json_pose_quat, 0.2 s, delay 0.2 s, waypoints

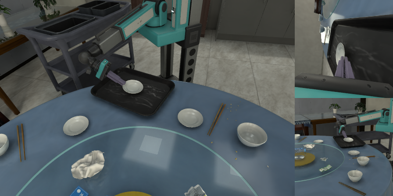R 502 407 49, -59 60 -54, 37 -39 -84, 3. Camera 725 1241 678, -31 -68 -67, -89 45 -5
{"arm": {"position": [0.502, 0.407, 0.049], "rotation": [0.444, -0.813, -0.330, 0.182], "gripper": 0.003}}

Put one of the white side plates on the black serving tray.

{"arm": {"position": [0.501, 0.408, 0.041], "rotation": [0.445, -0.812, -0.330, 0.182], "gripper": 0.000}}
